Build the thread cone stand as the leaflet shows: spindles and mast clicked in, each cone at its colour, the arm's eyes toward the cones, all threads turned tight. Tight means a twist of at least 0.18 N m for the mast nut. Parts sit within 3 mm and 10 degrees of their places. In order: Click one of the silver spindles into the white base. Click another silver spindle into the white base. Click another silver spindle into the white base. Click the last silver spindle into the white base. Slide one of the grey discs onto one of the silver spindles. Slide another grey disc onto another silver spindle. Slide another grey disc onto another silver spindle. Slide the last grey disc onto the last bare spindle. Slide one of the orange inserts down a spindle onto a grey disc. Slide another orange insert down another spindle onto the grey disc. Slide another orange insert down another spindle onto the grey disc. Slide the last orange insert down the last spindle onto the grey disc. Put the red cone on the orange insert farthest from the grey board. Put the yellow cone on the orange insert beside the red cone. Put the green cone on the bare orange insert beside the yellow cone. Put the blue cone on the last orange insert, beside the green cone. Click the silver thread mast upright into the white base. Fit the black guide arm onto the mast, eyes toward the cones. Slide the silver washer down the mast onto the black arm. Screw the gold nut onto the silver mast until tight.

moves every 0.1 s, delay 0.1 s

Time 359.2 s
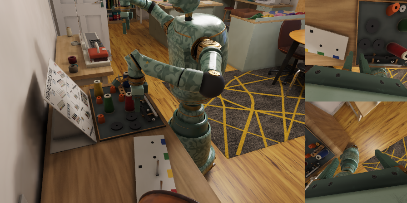C533 R463594616499600500508500600110e506565669 L490631438498600500485499599019e554584408

L483498551500497500500
L483499551500497500500
L483500550501497500500
L483501550
L483501550501498501500
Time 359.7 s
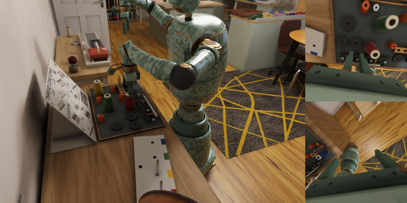C533 R462594616499600500508500600110e506565669 L481630466499600500479500598019e531581417

L482501551500497501500
L482501551500497500500
L483500550501497500500
L483501550501497501500
L482501550501498501500
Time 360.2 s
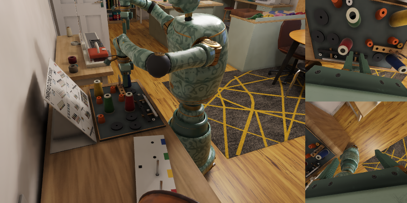C533 R462594616499600500508500600110e506565669 L471631496500600500473500596019e510578435

L482501550501498501500e474502544
L482501550500498501500e477503546
L483502549500498501500e481503546
L485504544501498501500
L487506536
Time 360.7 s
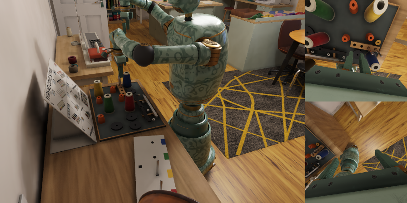C533 R462594616499600500508500600110e506565668 L462632524500600500469500595019e497577461

L490509526
L494510516
L497506507
hold
hold
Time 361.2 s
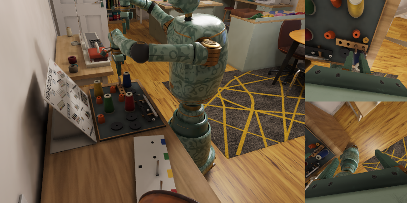C533 R462594616499600500508500600110e506565669 L457636537500600500468499595019e494580474

hold
hold
hold
hold
L501509499
L502518499500501499500
